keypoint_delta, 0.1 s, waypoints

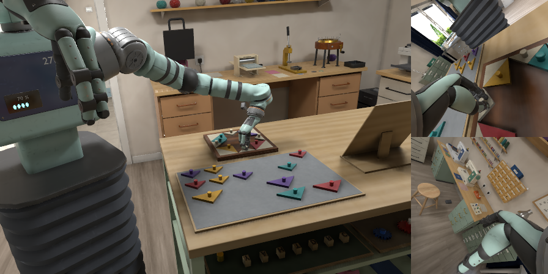R -138 80 310, -1 100 0, 64 1 -77, 81, tips 13 -10 103, 18 89 104, 3 90 105. L 122 491 1055, 0 100 0, 59 0 81, 3, tips 13 -31 105, 20 -45 106, 5 -49 105. Base. Camera 522, -2 39 92, 100 6 0

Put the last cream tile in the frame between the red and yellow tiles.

R500500500501500499501500499 L500500499498500497504500504t500500500m500500500 B500500500
